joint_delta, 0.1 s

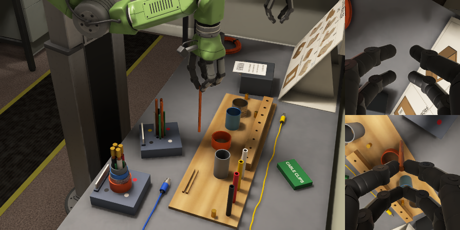R joints -19 -33 74 72 60 -148 -82, 405 -85 1026, 1 1 -100, -94 33 -1, 2, tips 18 -10 146, 18 8 147, -18 5 145, -18 -5 145. L joints 54 37 -27 100 125 142 -75, 354 575 957, 0 -1 -100, 82 58 0, 15, tips 18 16 147, 18 -15 147, -18 -15 147, -18 15 147. Torso joints 847. Base. Camera 841 -904 1626, -44 66 -61, 83 55 0

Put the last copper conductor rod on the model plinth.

R545381522593502496407498t500516493i500477488m500481489r500519490 L500500500500501499501501t500501499i500500500m500500500r500500500 B500500500
